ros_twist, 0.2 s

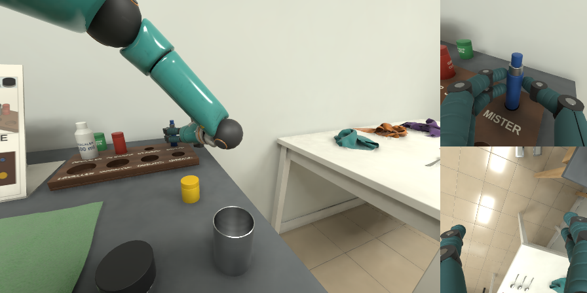R 394 -195 1211, 0 0 -100, 0 100 0, 126, tips 0 -75 146, 12 74 147, -12 74 147. L 446 564 924, -5 98 -17, 100 6 3, 18, tips 0 19 145, 12 -16 147, -12 -16 146. Base. Head 46 21. Camera 173 67 1079, 65 67 -35, 72 -70 0

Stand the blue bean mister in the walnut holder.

right_twist: {linear: {x: 0.000, y: 0.000, z: 0.000}, angular: {x: 0.00, y: 0.00, z: 0.00}}
right_gripper: {position: 0.126}
right_thumb: {thumb_x: 0.000, thumb_y: 0.000, thumb_z: 0.000}
right_index: {index_x: 0.000, index_y: 0.000, index_z: 0.000}
right_middle: {middle_x: 0.000, middle_y: 0.000, middle_z: 0.000}
left_twist: {linear: {x: 0.001, y: 0.000, z: -0.012}, angular: {x: 0.00, y: 0.00, z: 0.00}}
left_gripper: {position: 0.003}
left_thumb: {thumb_x: 0.000, thumb_y: 0.000, thumb_z: 0.000}
left_index: {index_x: 0.000, index_y: 0.000, index_z: 0.000}
left_middle: {middle_x: 0.000, middle_y: 0.000, middle_z: 0.000}
cmd_vel: {linear: {x: 0.000, y: 0.000}, angular: {z: 0.00}}
head: {pan: 0.00, tilt: 0.00}
